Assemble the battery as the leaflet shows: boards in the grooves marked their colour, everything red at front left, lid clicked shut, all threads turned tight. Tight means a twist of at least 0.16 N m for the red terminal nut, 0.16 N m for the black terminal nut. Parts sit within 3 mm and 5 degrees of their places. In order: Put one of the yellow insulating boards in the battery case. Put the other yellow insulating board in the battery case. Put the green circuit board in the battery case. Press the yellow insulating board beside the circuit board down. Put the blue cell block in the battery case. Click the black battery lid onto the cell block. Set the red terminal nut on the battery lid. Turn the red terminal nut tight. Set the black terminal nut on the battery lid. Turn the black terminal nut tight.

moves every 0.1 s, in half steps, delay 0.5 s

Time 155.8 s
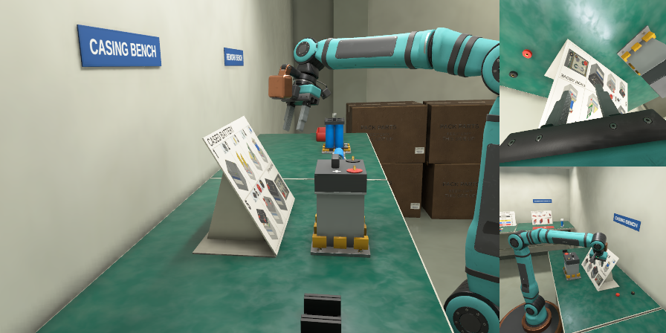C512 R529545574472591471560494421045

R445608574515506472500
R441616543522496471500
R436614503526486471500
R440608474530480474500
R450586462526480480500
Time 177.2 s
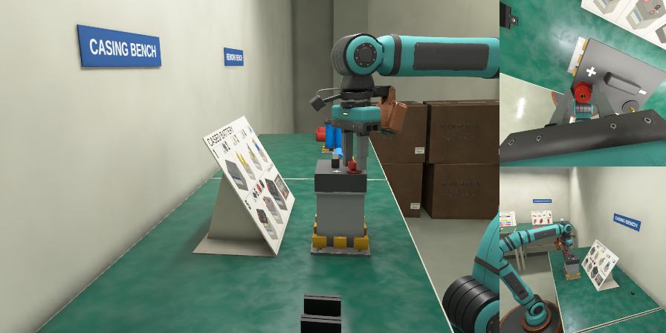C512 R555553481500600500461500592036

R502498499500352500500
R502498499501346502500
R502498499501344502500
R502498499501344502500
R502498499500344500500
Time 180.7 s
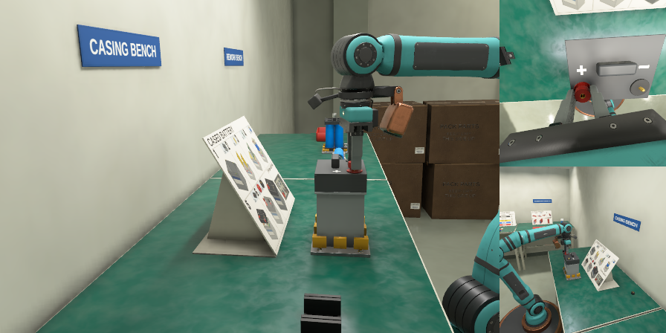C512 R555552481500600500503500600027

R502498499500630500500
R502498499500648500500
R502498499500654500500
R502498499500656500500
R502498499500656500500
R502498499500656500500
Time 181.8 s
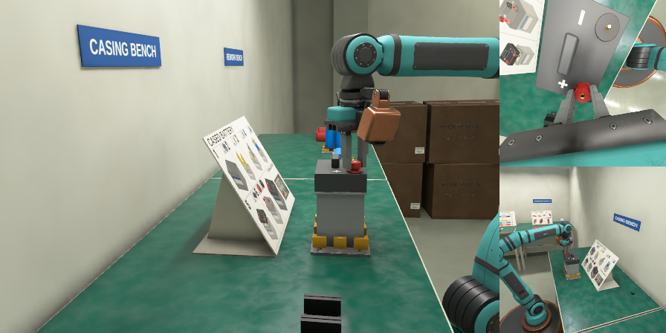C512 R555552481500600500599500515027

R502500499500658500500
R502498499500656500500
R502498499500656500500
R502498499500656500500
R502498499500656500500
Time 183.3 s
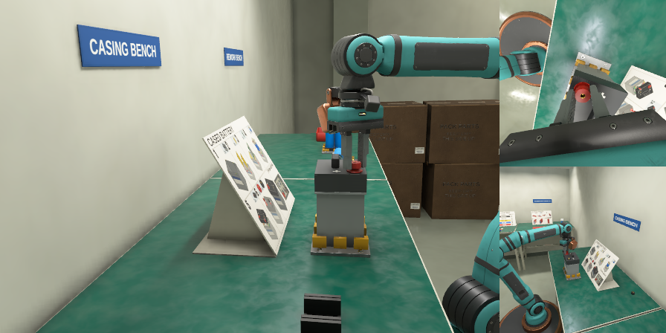C512 R555553481500600500401500484027

R503498501500610500500
R503498501500564500500
hold
hold
R502498499500502500500
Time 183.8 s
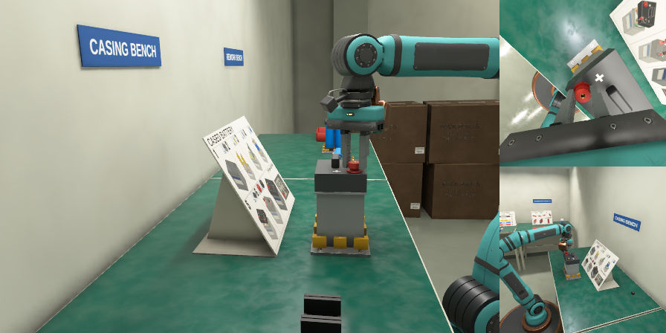C512 R555553481500600500436500577027

hold
hold
R503498501500500500510
R503498501500500500509
R502498499500492500500
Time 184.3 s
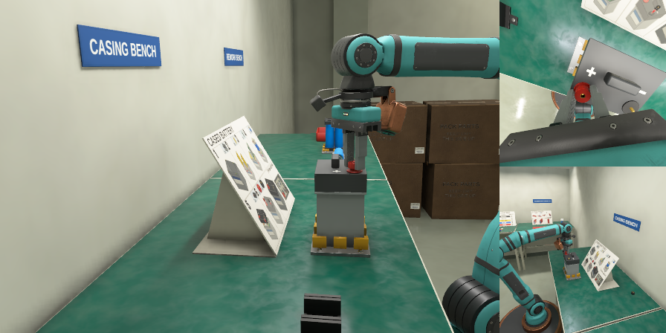C512 R555553481500600500461500592027

R502498499500454500500
R502500499500408500500
R502498499500370500500
R502498499500352500500
R502498499500346500500
R502498499500344500500
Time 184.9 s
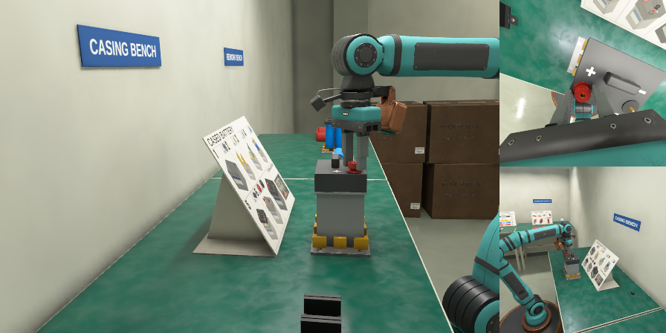C512 R555553481500600500459500591036

R502498499501344502500
R502498499501344502500
R503498501501344502500
R503498501500344500500
R503498501500344500500
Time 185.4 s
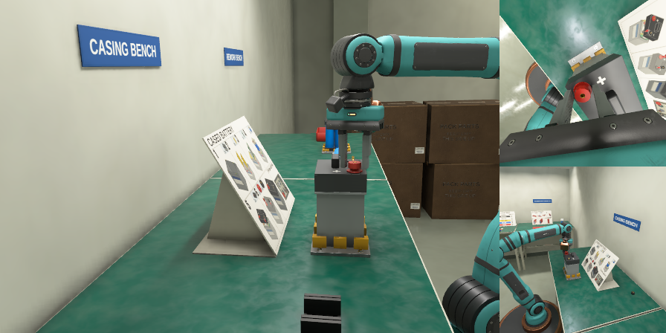C512 R555553481500600500404500529036

R502498499500344500500
R502498499500342500500
R502498499498342501500
R502498499498342501500
R502498499498344501500
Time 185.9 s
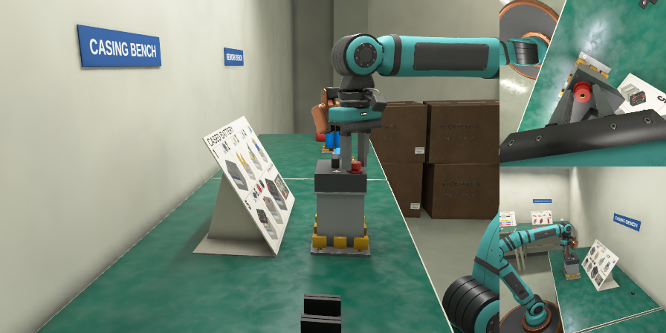C512 R555553481500600500427500432036

R502498499500344500500
R502500499500344500500
R503500501500344500500
R503500501500344500500
R503498501500344500500
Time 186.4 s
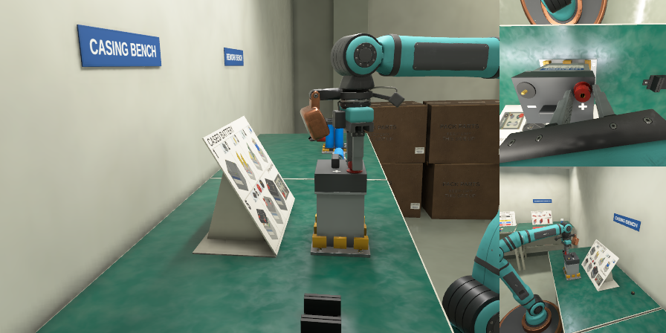C512 R555553481500600500522500403036

R502498499500344500500
R502498499500344500500
R502498499500344500500
R502498499500344500500
R502498499500344500500
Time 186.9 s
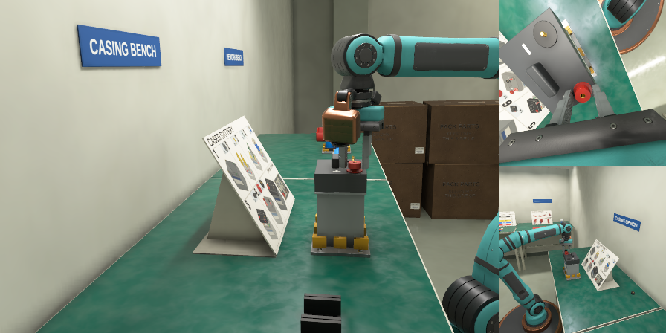C512 R555553481500600500595500470036

R502498499500344500500
R502498499500350500500
R502498499500390500500
R500498500502436499500
R500498500502474499500
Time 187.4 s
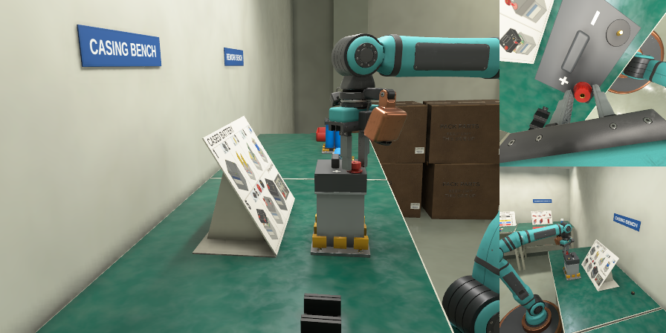C512 R555553481500600500574500567036

R502498499502492499464
R502498499500498500500
hold
hold
R502498499500508500500
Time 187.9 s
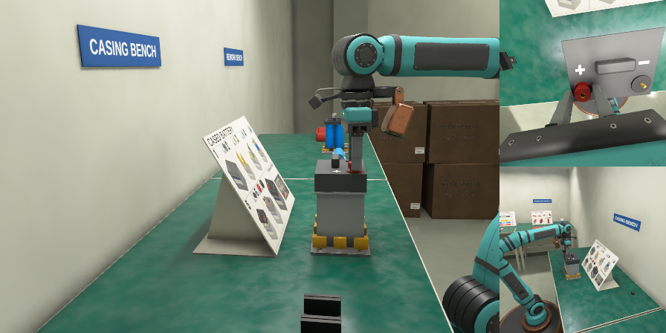C512 R555553481500600500505500600036

R502498499500546500500
R502498499500592500500
R502498499500630500500
R502498499500648500500
R502498499500654500500
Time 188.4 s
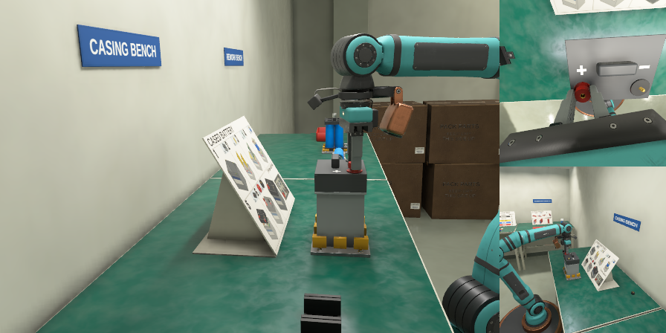C512 R555553481500600500503500600027

R502498499500656500500
R502498499500656500500
R502498499500656500500
R502498499500656500500
R502498499500656500500
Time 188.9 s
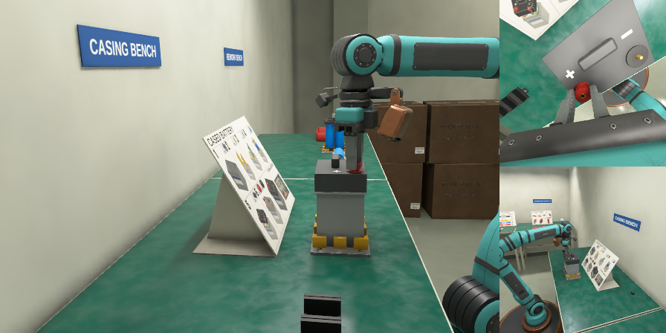C512 R555553481500600500571500570027

R502498499500656500500
R502498499500658500500
R502498499500658500500
R502498499500658500500
R502498499500656500500
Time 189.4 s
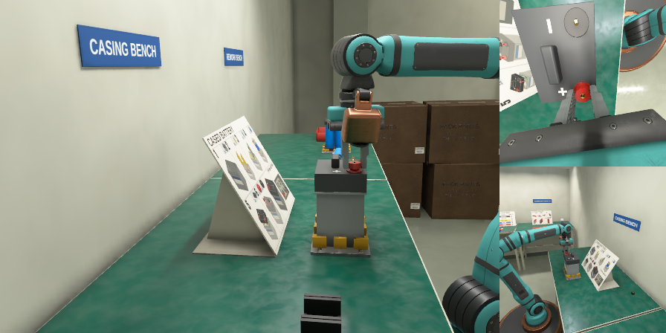C512 R555553481500600500596500474027

R502498499500656500500
R502498499500656500500
R502498499500656500500
R502498499500656500500
R502498499500656500500
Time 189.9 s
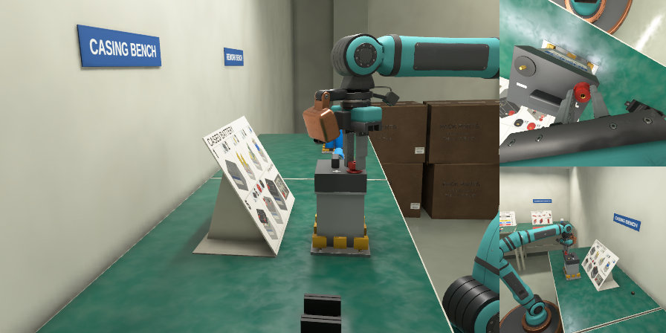C512 R555553481500600500525500403027

R502498499500656500500
R502498499500656500500
R502498499500656500500
R502498499500658500500
R503498501500658500500
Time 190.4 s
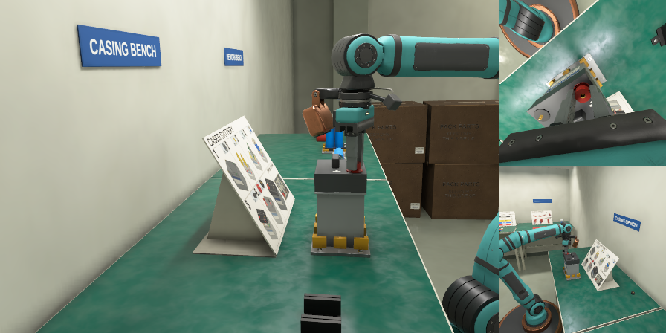C512 R555553481500600500429500429027

R503498501500658500500
R503498501500656500500
R503498501500648500500
R503498501500610500500
hold
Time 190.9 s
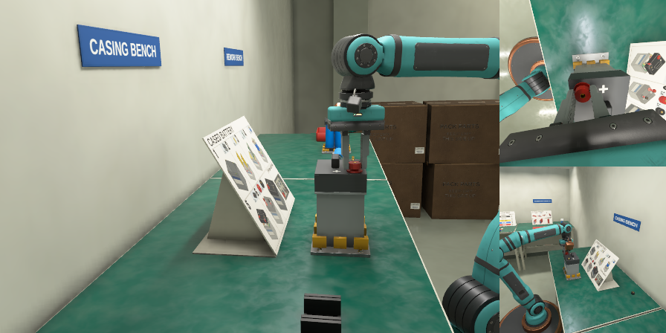C512 R555553481500600500403500526027

hold
R502498499500508500500
hold
hold
hold
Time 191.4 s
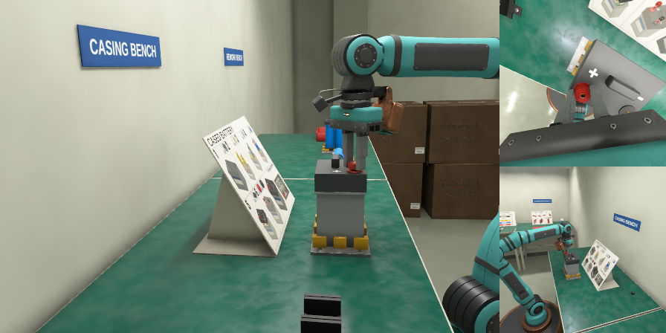C512 R555553481500600500457500590027

R503498501500500500510
hold
hold
hold
R502500499500492500500
R502500499500454500500
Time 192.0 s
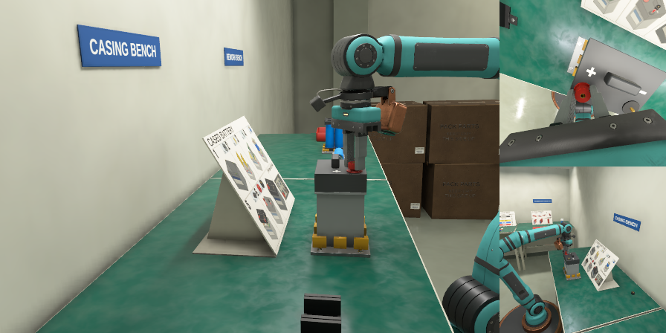C512 R555553481500600500461500592027

R502498499500408500500
R502498499500370500500
R502498499500352500500
R502498499500346500500
R502498499500344500500
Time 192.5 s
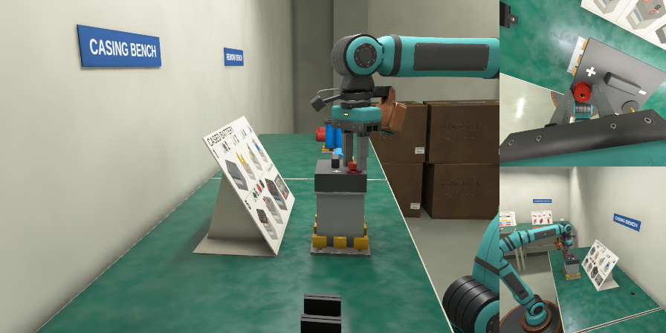C512 R555553481500600500456500590037

R502498499501344502500
R502498499501344502500
R502498499501344502500
R502498499500344500500
R502498499500344500500
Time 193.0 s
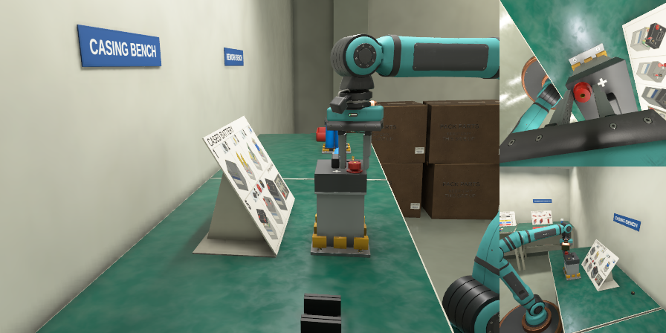C512 R555553481500600500402501519037

R502498499500344500500
R503498501500344500500
R503498501498344501500
R503498501498342501500
R502498499498342501500
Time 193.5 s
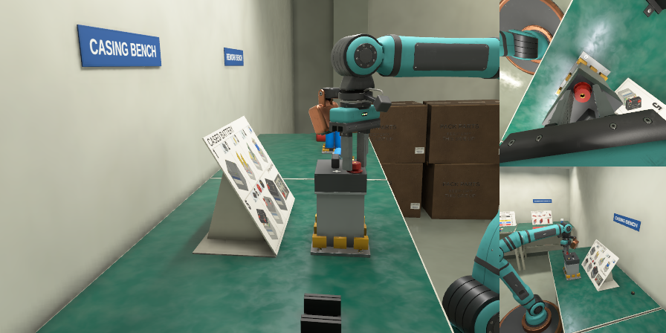C512 R555553481500600500434500425037

R502498499500344500500
R502498499500344500500
R502498499500344500500
R502498499500344500500
R502498499500344500500
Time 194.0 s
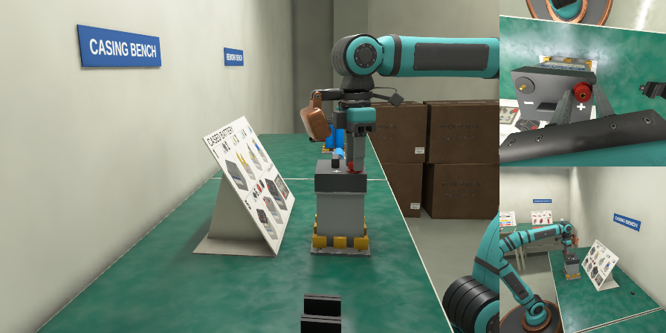C512 R555553481500600500532500405037

R502500499500344500500
R502500499500344500500
R502498499500344500500
R503498501500344500500
R503498501500344500500
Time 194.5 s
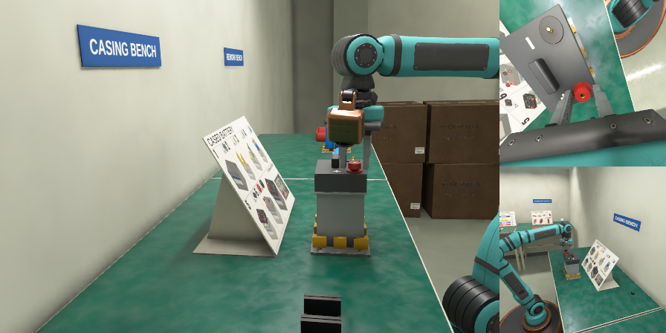C512 R555553481500600500598500480037

R503498501500344500500
R502498499500350500500
R500498500502390499500
R500498500502434499500
hold
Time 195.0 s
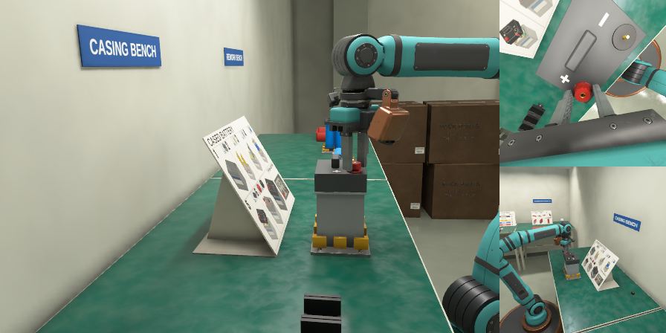C512 R555553481500600500567500575037

R502498499500492500463
hold
hold
hold
R502498499500508500500
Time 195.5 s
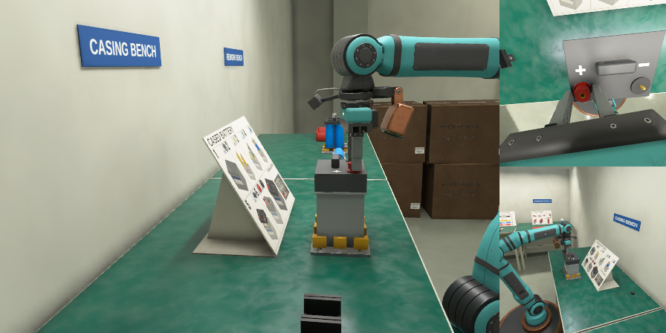C512 R555553481500600500504500600037

R502498499500546500500
R502498499500590500500
R502498499500626500500
R502500499500644500500
R502500499500648500500
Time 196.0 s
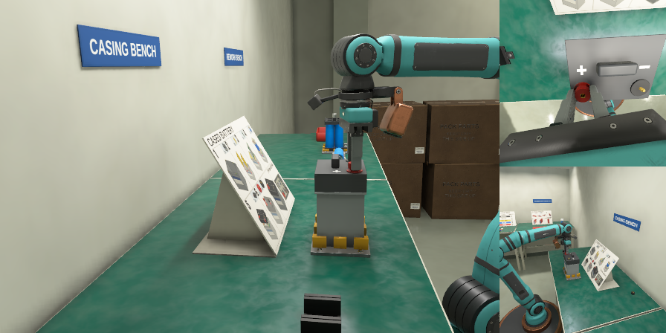C512 R555553481500600500503500600026

R502500499500652500500
R502498499500652500500
R502498499500652500500
R502498499500652500500
R502500499500652500500
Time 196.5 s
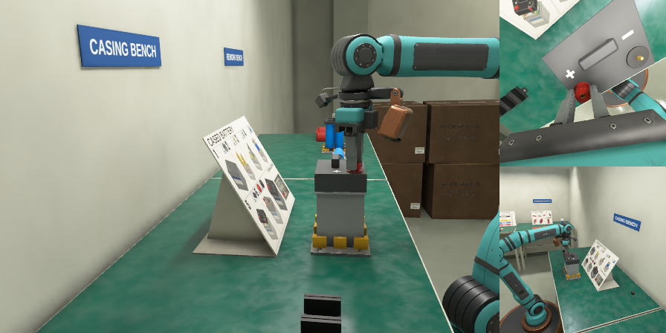C512 R555553481500600500570500571026

R502500499500652500500
R502500499500652500500
R502500499500652500500
R502498499500652500500
R502500499500652500500
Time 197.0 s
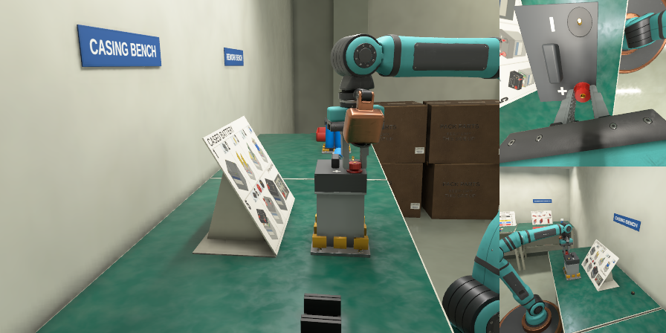C512 R555553481500600500598500478026

R502500499500652500500
R502498499500652500500
R502498499500652500500
R502498499500652500500
R502498499500646500500
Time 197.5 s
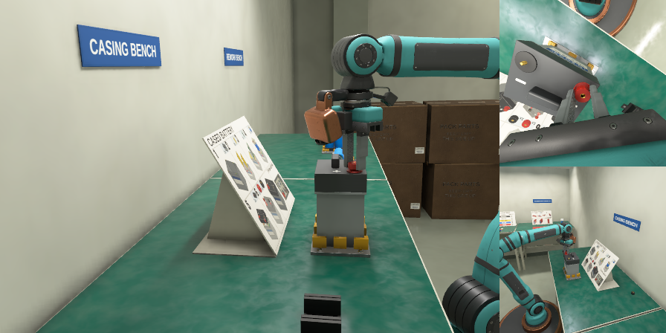C512 R555553481500600500533500406026

R502498499500608500500
R502498499500566500500
hold
hold
hold
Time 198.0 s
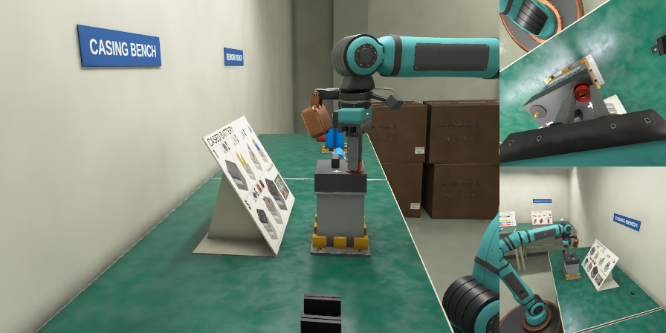C512 R555553481500600500439500421028

hold
R502498499500542500500
R502498499500586500500
R502498499500626500500
R500498500500644500500
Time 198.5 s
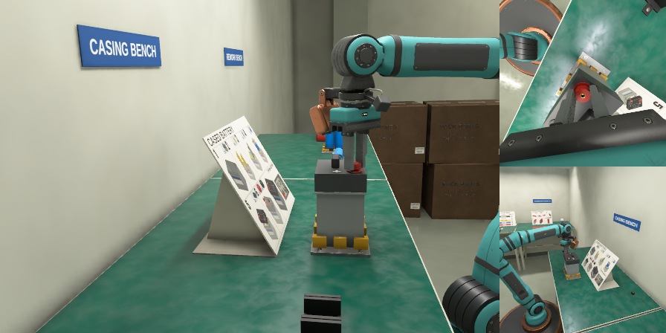C512 R555553481500600500419500442027

R501498502500648500500
R503498501500648500500
R503498501500648500500
R502498499500640500500
R502498499500604500500
R502498499500562500500
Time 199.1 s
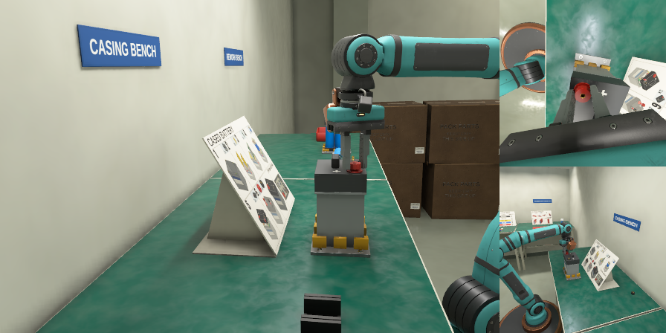C512 R555553481500600500400500500027

hold
hold
hold
hold
R502500499500500500510
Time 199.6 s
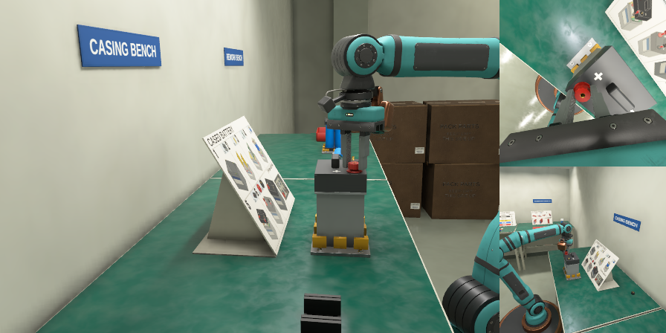C512 R555553481500600500436500577028

hold
hold
R502498499
R502498499500494500500
R502498499500456500500
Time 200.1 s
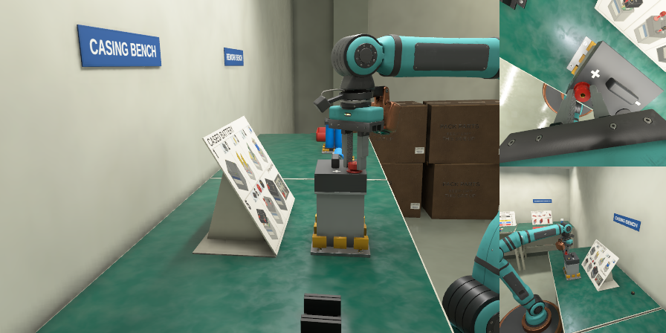C512 R555553481500600500441500581027

R502498499500412500500
R502498499500374500500
R502498499500358500500
R502498499500352500500
R503498501500350500500
R503498501500350500500
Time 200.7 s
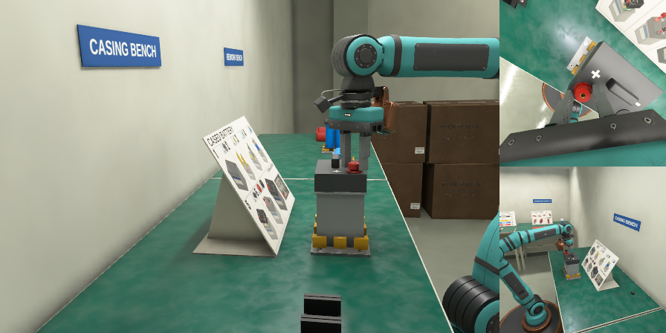C512 R555553481500600500434500575037

R503498501500350500500
R502498499500350500500
R502498499498348501500
R502498499498348501500
R502498499498350501500
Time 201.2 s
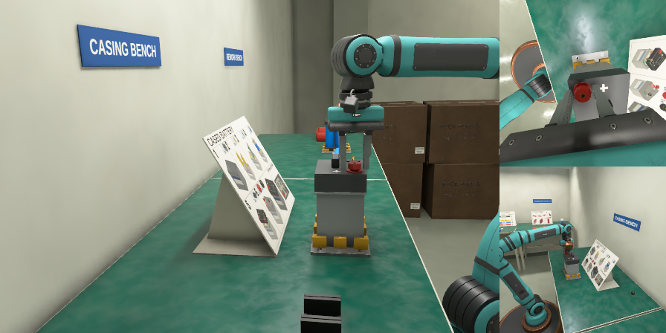C512 R555553481500600500400500491037

R502498499499350503500
R502498499501350502500
R503498501500350500500
R503498501500350500500
R502498499500350500500
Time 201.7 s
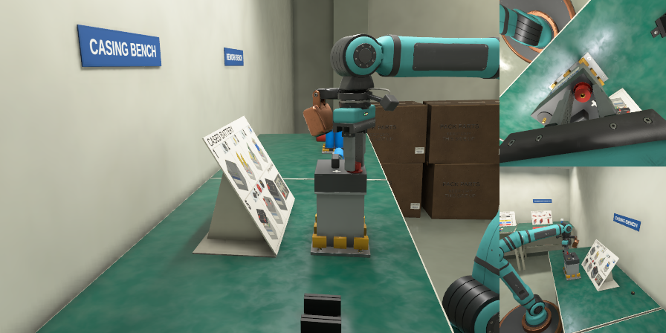C512 R555553481501600500455500411037

R502498499500350500500
R502498499500348500500
R502498499500348500500
R500498500500350500500
R502498499500350500500
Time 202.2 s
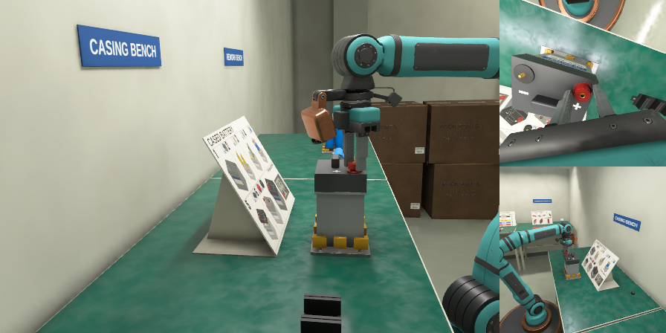C512 R555553481500600500550500414037

R502498499500350500500
R502498499499350498500
R503498501499350498500
R500498500500350500500
R502500499500350500500
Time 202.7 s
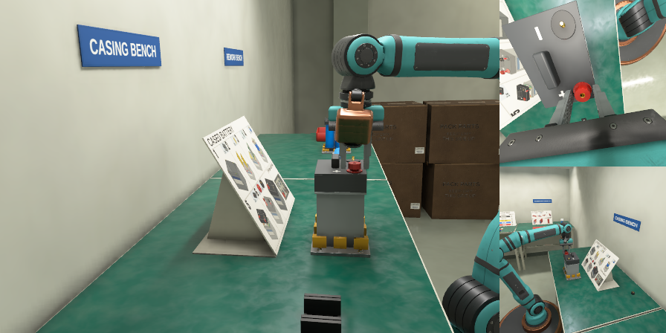C512 R555553481500600500600500497037

R502500499500356500500
R502500499502394499500
R502498499500438500500
hold
R502498499500492500463
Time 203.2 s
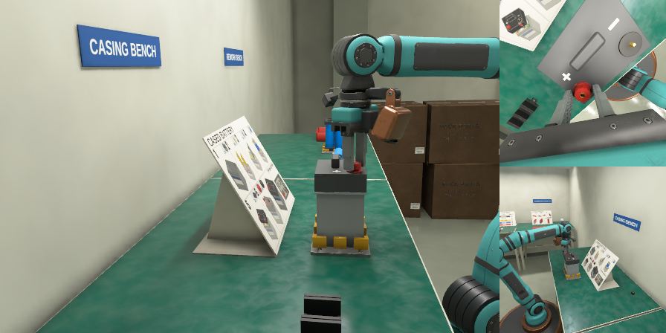C512 R555553481500600500557500582037

hold
hold
hold
R502498499500508500500
R502498499500544500500
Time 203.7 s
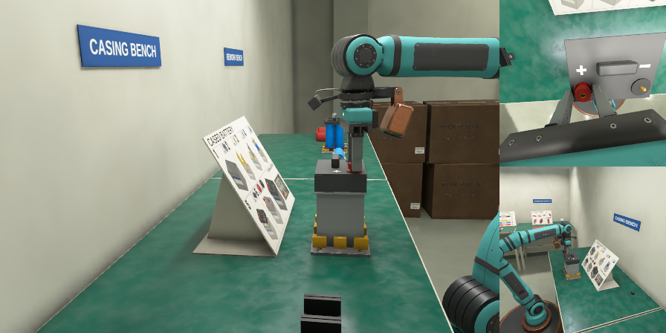C512 R555553481500600500503500600036

R502498499500588500500
R502498499500624500500
R502498499500640500500
R502498499500646500500
R502498499500648500500
R502498499500650500500
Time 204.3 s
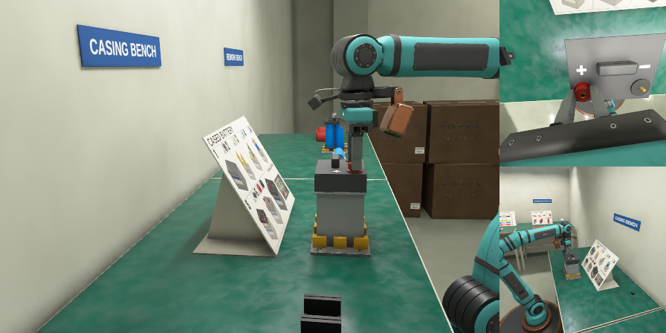C512 R555553481500600500512500599027

R502498499500640500500
R502498499500604500500
R502498499500562500500
hold
hold
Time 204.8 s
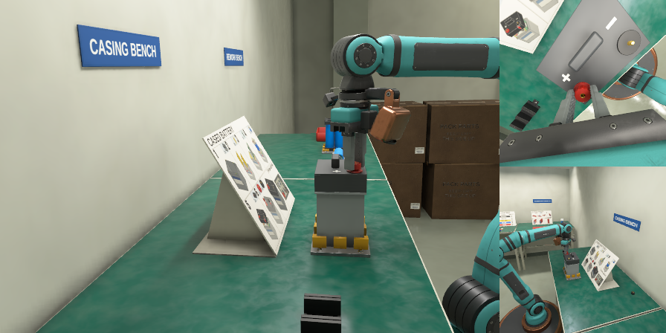C512 R555553481500600500586500550027

hold
hold
R502498499500502500518
hold
hold
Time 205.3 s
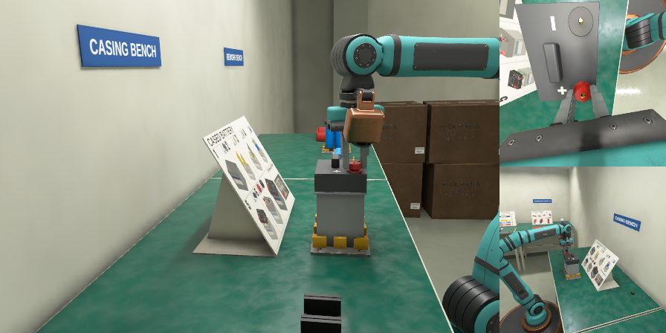C512 R555553481500600500600500498027

hold
hold
hold
R503486501
R501470502
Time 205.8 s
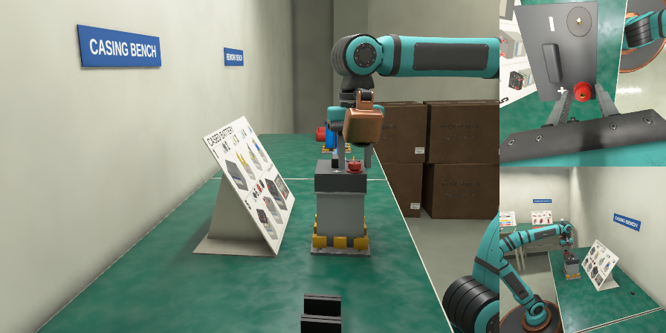C512 R555553481500600500600500497045

R500446509501502502500
R495428522501506502500
R485428555501514502500
R475438588501522502500
R465454618501530502500
R462462635502534504500
R459468643504536503500
R457472647504536503500
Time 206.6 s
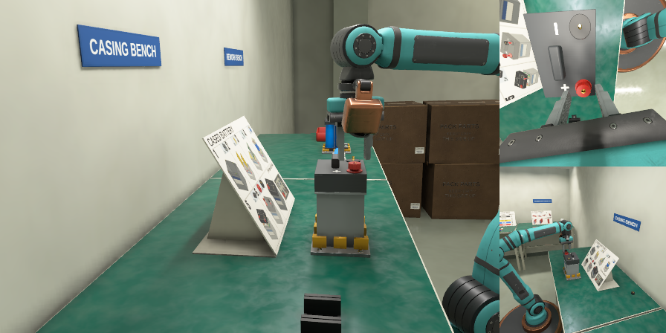C512 R555545483500600500600500496045

R455474647504534503500
R451478649504534503500
R449482648504532503500
R447486649504530503500
R445490646504526503500
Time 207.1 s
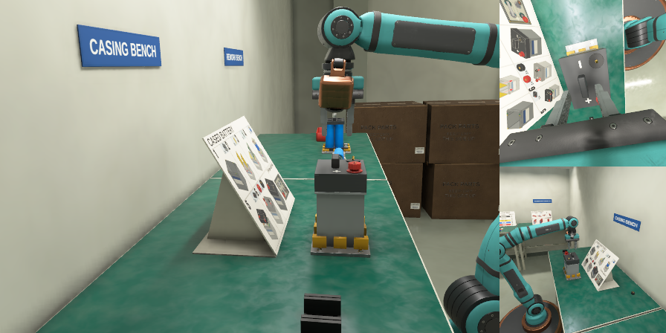C512 R547536505498600500597502476045

R443494647504526504500
R440498644504524504500
R435502644504522504500
R432508641504520503500
R429512640504518503500
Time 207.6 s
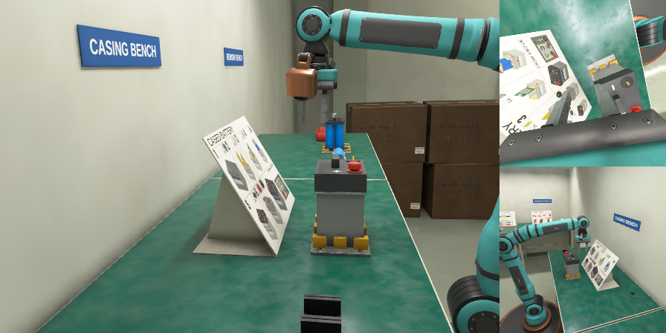C512 R537533533497600501590503456045

R427520637504516503500
R424526634504514503500
R421534629503512501500
R416542624501510502500
R415552616501508502500
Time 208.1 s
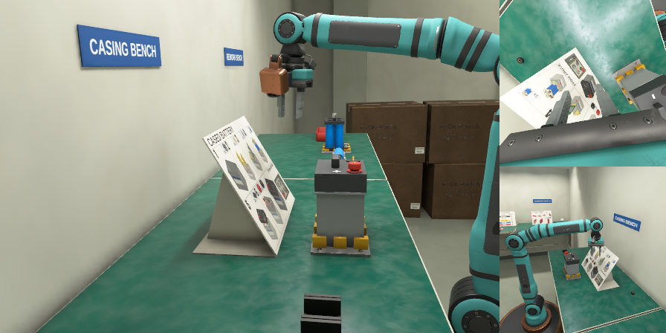C512 R525533561495600503582506443045

R414560610
R416572600502500499500
R415584589501496497500
R419598576500490496500
R422608563498486496500
